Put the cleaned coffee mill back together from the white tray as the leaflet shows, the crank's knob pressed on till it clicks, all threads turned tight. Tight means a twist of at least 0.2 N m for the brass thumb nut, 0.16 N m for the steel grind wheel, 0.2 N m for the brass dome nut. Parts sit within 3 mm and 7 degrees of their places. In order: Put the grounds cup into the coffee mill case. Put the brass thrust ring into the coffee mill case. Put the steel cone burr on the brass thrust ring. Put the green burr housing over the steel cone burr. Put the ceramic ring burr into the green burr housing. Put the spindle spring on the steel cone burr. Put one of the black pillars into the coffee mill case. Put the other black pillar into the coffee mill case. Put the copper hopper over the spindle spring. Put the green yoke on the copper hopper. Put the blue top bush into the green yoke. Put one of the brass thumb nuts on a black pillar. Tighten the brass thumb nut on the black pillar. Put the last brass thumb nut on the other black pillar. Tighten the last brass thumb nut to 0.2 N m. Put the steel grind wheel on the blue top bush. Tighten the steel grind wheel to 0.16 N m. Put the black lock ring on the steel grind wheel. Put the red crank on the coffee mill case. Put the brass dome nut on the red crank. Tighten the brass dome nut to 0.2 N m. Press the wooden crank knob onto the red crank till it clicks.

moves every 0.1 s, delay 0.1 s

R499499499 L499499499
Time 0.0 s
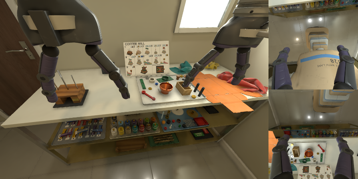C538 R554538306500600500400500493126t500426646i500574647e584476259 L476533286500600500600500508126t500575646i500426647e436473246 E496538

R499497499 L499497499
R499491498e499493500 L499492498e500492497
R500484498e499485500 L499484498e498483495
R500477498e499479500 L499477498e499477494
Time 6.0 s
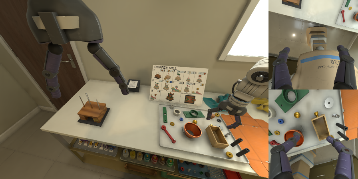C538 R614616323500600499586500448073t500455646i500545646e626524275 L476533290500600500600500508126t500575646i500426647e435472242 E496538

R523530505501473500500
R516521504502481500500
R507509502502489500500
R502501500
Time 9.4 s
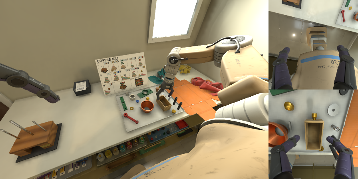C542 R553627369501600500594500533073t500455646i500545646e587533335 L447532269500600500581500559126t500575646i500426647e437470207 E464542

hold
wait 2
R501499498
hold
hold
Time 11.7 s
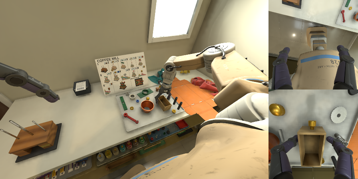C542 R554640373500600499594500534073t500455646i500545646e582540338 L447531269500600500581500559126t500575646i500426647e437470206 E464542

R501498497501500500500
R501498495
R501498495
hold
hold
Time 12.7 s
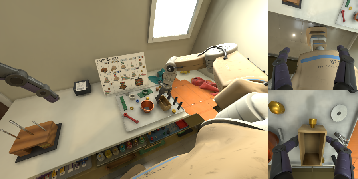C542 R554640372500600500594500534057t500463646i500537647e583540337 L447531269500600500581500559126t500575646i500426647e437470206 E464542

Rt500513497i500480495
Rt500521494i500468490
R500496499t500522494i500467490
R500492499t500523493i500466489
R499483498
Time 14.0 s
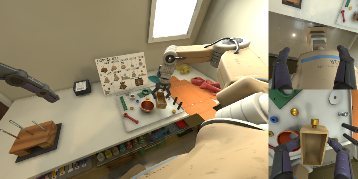C542 R543622364500600501600500490051t500466646i500534646e585534336 L447531269500600500581500559126t500575646i500426647e437470207 E464542

R468481473500536500500e480481505
R467481472500536500500e478483505
R466479471499536500500e475481504
R465478471499535501500e472479502
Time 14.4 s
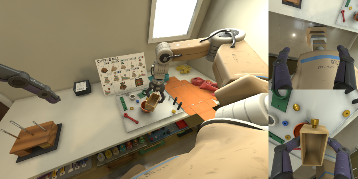C542 R530616353501600501582500443051t500466646i500534646e577527338 L447532269500600500581500559126t500575646i500426647e436470207 E464542

R466478471499534501500e470475499
R471481474500530500500
R477485479500524500500
R485490487499515500500
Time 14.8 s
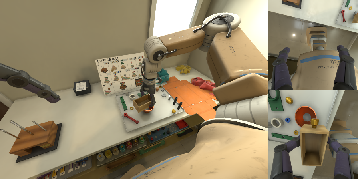C542 R517608342500600501547501412051t500466646i500534646e566518338 L447532269500600500581500559126t500575646i500426647e437470207 E464542

R494495494499507500500
R499498498
hold
hold
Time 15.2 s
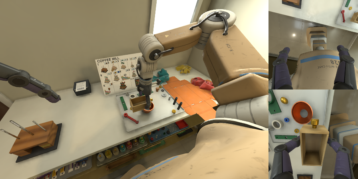C542 R513605339501600500534500406051t500466646i500534646e562517338 L447532269500600500581500559126t500575646i500426647e437470207 E464542

B501502500
B503509500
B505519500
R498498498500500500500 B507529501
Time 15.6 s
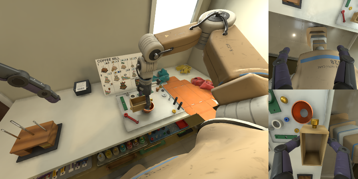C542 R512605339500600500534500406051t500466646i500534646e561517338 L447531269500600500581500559126t500575646i500426647e436470207 E464542

B510538501
B512546500
B514554500
B516560500
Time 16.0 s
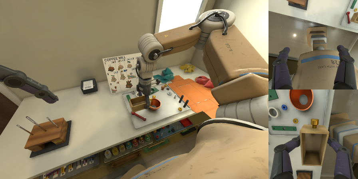C542 R512605339500600500534500406051t500466646i500534646e561516338 L446532269500600500581500559126t500575646i500426647e436470206 E464542

B518565500
R499498498 B518569500
B517568501
B518569501
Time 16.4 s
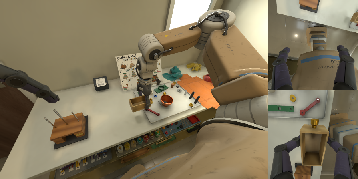C542 R512605339500600500534500406051t500466646i500534646e562517338 L446532269500600500581500559126t500575646i500426647e437470206 E464542

B518567501
B516563500
B515559500
B514551500
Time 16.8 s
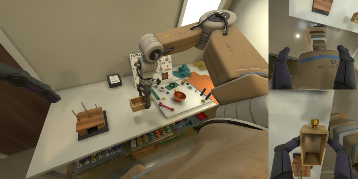C542 R513605339500600500534500406051t500466646i500534646e563517338 L447532269500600500581500559126t500575646i500426647e438470207 E464542

B512543500
B509536500
B506526500
B504517501
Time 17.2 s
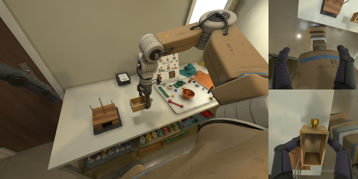C542 R513605339501600500534500406051t500466646i500534646e564517339 L447532269500600500581500559126t500575646i500426647e438470207 E464542

hold
hold
hold
hold
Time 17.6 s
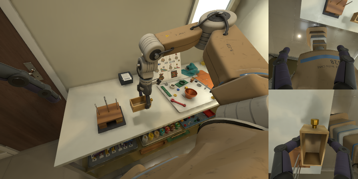C542 R513605339500600500534500406051t500466646i500534646e563517339 L447532269500600500581500559126t500575646i500426647e438470207 E464542

hold
hold
hold
hold
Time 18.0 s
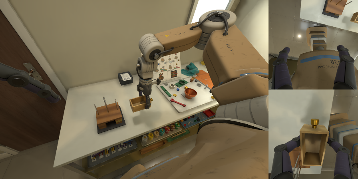C542 R513605339500600500534500406051t500466646i500534646e562517338 L447532269500600500581500559126t500575646i500426647e437470207 E464542

R500499497500501500500
R497504488500509500500
R493510478500518500500
R489516468500527500500
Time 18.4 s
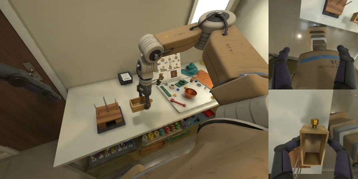C542 R512606337500600500529500404051t500466646i500534646e562517339 L447532269500600500581500559126t500575646i500426647e437470207 E464542

R485520462500534500500
R481521462500537500500
R479521465500537500500e461513500
R475522468500537500500
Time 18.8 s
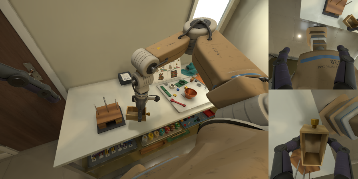C542 R506615324501600500485500401051t500466646i500534646e551522340 L447532269500600500581500559126t500575646i500426647e437470207 E464542

R469524470500537501500
R461525473500537501500
R454526476500537501500
R450525482500536500500
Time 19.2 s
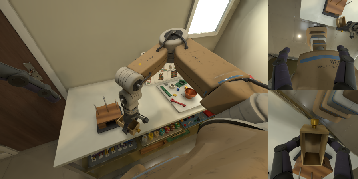C542 R494625312501600500437500422051t500466646i500534646e532530338 L447531269500600500581500559126t500575646i500426647e438470207 E464542

R450524487500533501500
R459518491501526501500
R470512494501519501500e477512484
R484505498500510501500e487503491
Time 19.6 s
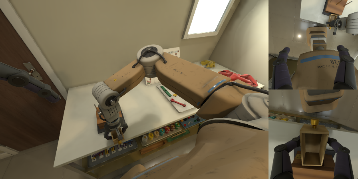C542 R475635306501600500409501458051t500466646i500534646e514540330 L447531269500600500581500559126t500575646i500426647e438470207 E464542

R495501500e497501498
hold
hold
hold
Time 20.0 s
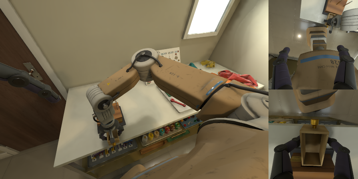C542 R470637305500600499406500466051t500466646i500534646e511542328 L447532269500600500581500559126t500575646i500426647e438470207 E464542

hold
R501499499
R502499499
hold
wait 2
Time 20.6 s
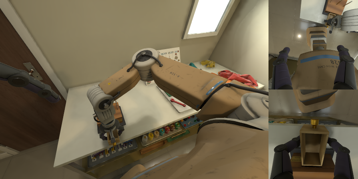C542 R471637305500600499406500466051t500466646i500534646e511542328 L447532269500600500581500559126t500575646i500426647e438470207 E464542

R500500503501499500500
R499502507
R498501511
R496499515
R493498521
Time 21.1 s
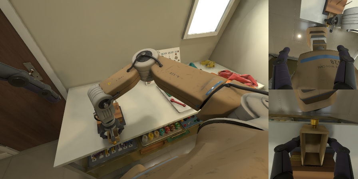C542 R470638308500600500406500465051t500466646i500534646e512542328 L447532269500600500581500559126t500575646i500426647e438470207 E464542

R491499526
R492500522
R494500516501500501500
R498500508
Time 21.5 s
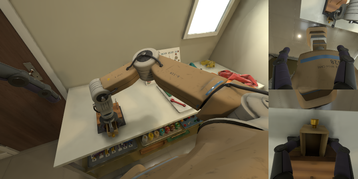C542 R467638318500600500406500465051t500466646i500534646e512542328 L447532269500600500581500559126t500575646i500426647e438470207 E464542

R500499502
hold
hold
hold
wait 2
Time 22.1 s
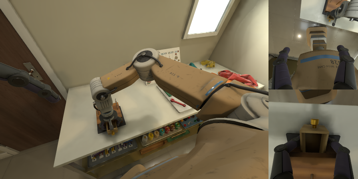C542 R466639320500600501406500465051t500466646i500534646e512542328 L447532269500600500581500559126t500575646i500426647e438470207 E464542

R500499498
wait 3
Rt500512498i500482497
Rt500501500i500499500
Rt500498500i500502500
R501500499t500496500i500504500
Rt500492500i500507500
R501499499t500492500i500508500
Rt500495500i500505500
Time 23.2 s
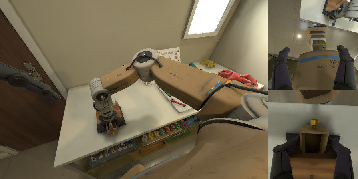C542 R466639320500600501406500465061t500461646i500539646e512542328 L447532269500600500581500559126t500575646i500426647e438470207 E464542

Ri500502500
R503498492
R507498480
R511498470
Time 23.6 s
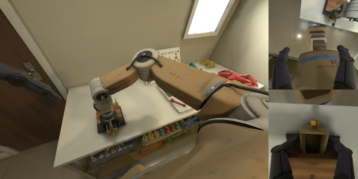C542 R466639319499600501406500465070t500456646i500543646e512542328 L447532269500600500581500559126t500575646i500426647e438470207 E464542

R513498466e499500499
R513496470e497497498
R512494478e498497499
R516495490
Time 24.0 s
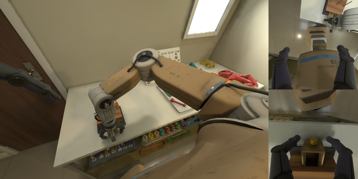C542 R471638306499600501406500465070t500456646i500543646e512542328 L447532269500600500581500559126t500575646i500426647e438470207 E464542

R526498499
R526500509
R515500517
R503500522
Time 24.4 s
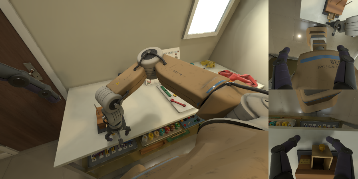C542 R479638306499600501406500465070t500456646i500543646e517542332 L447532269500600500581500559126t500575646i500426647e437470207 E464542

R496499523
R493498523
R492498522
R493498518
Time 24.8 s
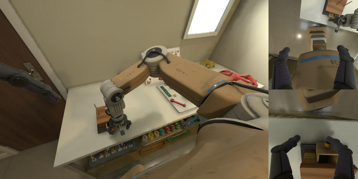C542 R479638315500600500406500465070t500456646i500543646e521541334 L447532269500600500581500559126t500575646i500426647e437470207 E464542

R495499512
R497499507
hold
hold
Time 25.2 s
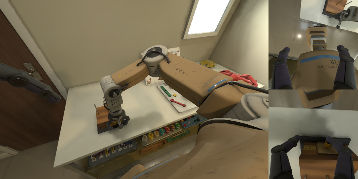C542 R477638321500600501406500465070t500456646i500543646e521541334 L447532269500600500581500559126t500575646i500426647e437470207 E464542

hold
R500498501
R500498502
hold
R500499500
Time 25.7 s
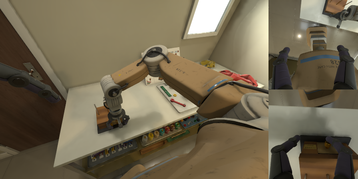C542 R476638322500600501406500465070t500456646i500543646e521541334 L447532269500600500581500559126t500575646i500426647e437470207 E464542

hold
R500499499
R501498498i500499500
R503496491
R505491485
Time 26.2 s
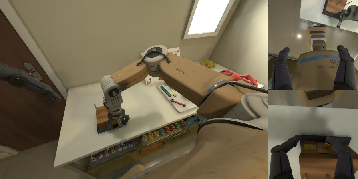C542 R477638322499600501406500465070t500456646i500543646e521541334 L447532269500600500581500559126t500575646i500426647e437470207 E464542

R504482488
R502474494
R501472498e502481499
R501475499e502480499
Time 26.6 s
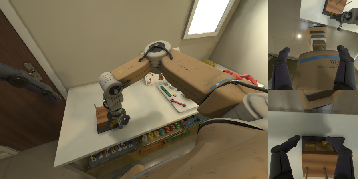C542 R478630318499600501406500465070t500456646i500543646e522537335 L447532269500600500581500559126t500575646i500426647e437470207 E464542

R501484499e501488499
R500494499
hold
hold
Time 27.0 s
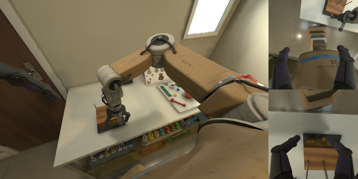C542 R478625318499600501406500465070t500456646i500543646e523532335 L447531269500600500581500559126t500575646i500426647e438470207 E464542

Ri500501500
Rt500495501i500505501
Rt500485503i500515502
Rt500475501i500524501
Rt500477499i500525499
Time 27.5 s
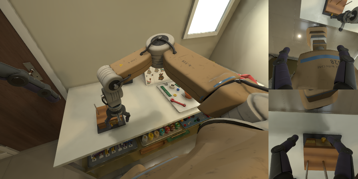C542 R478625318500600501406500465089t500446648i500552648e523532334 L447531269500600500581500559126t500575646i500426647e438470207 E464542

Ri500518498
Rt500491498
hold
Rt500498500
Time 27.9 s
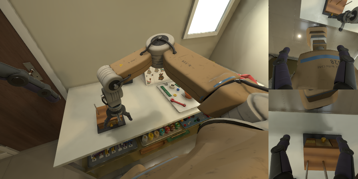C542 R478625318500600501406500465126t500426646i500574647e523532334 L447531269500600500581500559126t500575646i500426647e438470207 E464542

R502498500500499500500t500506501i500494500
R511498507502496501500t500513500i500488500
R523497516503492502500t500512500i500488500
R536497526505488504500t500509499i500489499
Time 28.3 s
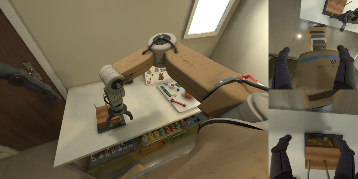C542 R481625320499600502408500461115t500434647i500565647e525531335 L447531269500600500581500559126t500575646i500426647e438470207 E464542

R544496533506485505500t500507500i500489500
R549496536507483505500t500505500i500488500
R548496536508482505500t500505500i500488500e568498507
R550496537508482505500t500506499i500488497e574501500
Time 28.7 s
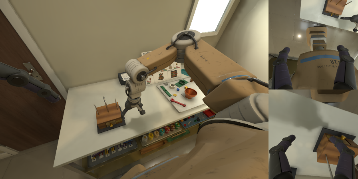C542 R498624334490599510419497442092t500443646i500552647e547530341 L447531269500600500581500559126t500575646i500426647e437470207 E464542

R549496536508483505500t500508499i500488492e576504492
R549496536508483505500t500508500i500486486e575509484
R548496536507483505500t500508499i500488487e573512476
R549496537506484506500t500508496i500490492e564515471
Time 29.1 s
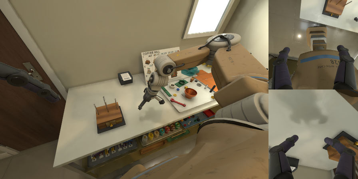C542 R518622351478596516436499423066t500452646i500535636e578532338 L447531269500600500581500559126t500575646i500426647e437470207 E464542

R549497537505485506500t500508492i500497496
R549495538504485507500t500509489i500498499
R549496538504485507500t500512488i500498499
R549496539504485507500t500510492i500498500
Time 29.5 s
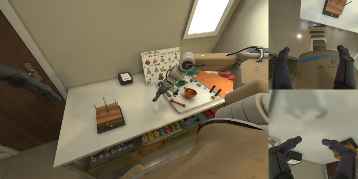C542 R538622367465593515454498411049t500463636i500529631e602538326 L447532269500600500581500559126t500575646i500426647e436470207 E464542

R549496538504485506500t500504501i500496499
R548497537504485507500t500501504i500490496
R547500536504485507500t500497501i500501500
R539510531504488505500t500501496i500503501
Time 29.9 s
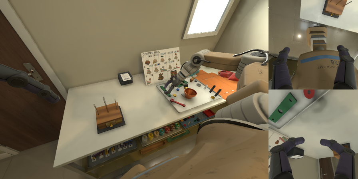C542 R559621383453587510475498403036t500470635i500522629e605541323 L446532269500600500581500559126t500575646i500426647e436470207 E464542

R527521522503493503500i500505502
R516529512t500502497
R506527503t500503499i500499500
R502517498t500502500i500501500
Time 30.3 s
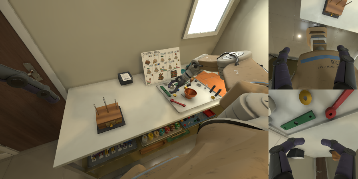C542 R568631391448585508484499401039t500471630i500527630e595544331 L446532269500600500581500559126t500575646i500426647e436470206 E464542

R500505498t500501500
Ri500501500
hold
hold
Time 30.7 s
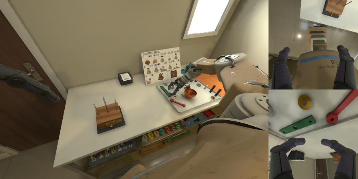C542 R569634391448585508484500401038t500472630i500527630e594547331 L446532269500600500581500559126t500575646i500426647e436470207 E464542

hold
R499497498
hold
R499497498
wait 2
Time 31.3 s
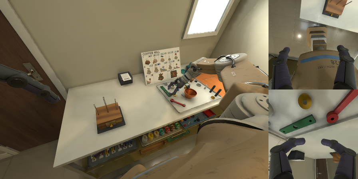C542 R569634391448585509484500401038t500472630i500527630e594547331 L446532269500600500581500559126t500575646i500426647e436470207 E464542

B500499500
B497493500
B492483499
B488473498
B486468498
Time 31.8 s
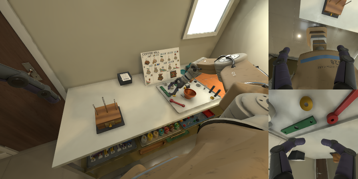C542 R569633391449585509484500401038t500472630i500527630e595547332 L447532269500600500581500559126t500575646i500426647e438470207 E464542

B488472499
B491481499
hold
hold
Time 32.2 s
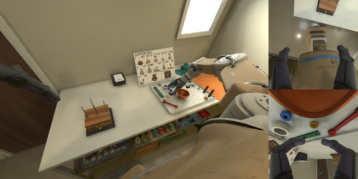C542 R568634391448585508484500401038t500472630i500527630e592547331 L446532269499600500581501559126t500575646i500426647e434470206 E464542

hold
hold
hold
R501510498 L502499499
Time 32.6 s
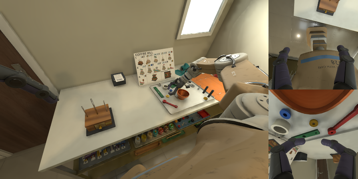C542 R569633391449585509484500401038t500472630i500527630e594547332 L446532269500600500581500559126t500575646i500426647e437470207 E464542

R500520498
R499525498
R501525498
R501519498
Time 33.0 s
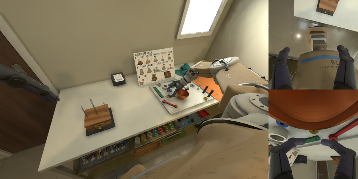C542 R569641391448585508484500401038t500472630i500527630e591552332 L446532269500600500581500559126t500575646i500426647e436470207 E464542

R500513498
R500505498
hold
hold
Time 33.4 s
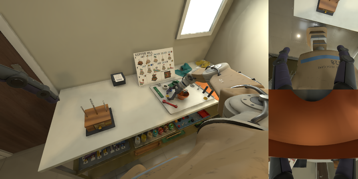C542 R569647391448585508484500401038t500472630i500527630e588558333 L446532269500600500581500559126t500575646i500426647e436470207 E464542

Ri500500501
L498499497
Rt500500501 L487501492
L474503486e481501495
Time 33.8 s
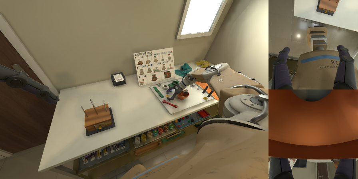C542 R569647391448585509484500401038t500472630i500527630e588558333 L445532268500600500581500558126t500575646i500426647e436470207 E464542

Ri500499502 L463504481e472503494
L456505479e471503490
L452506477
L453506476
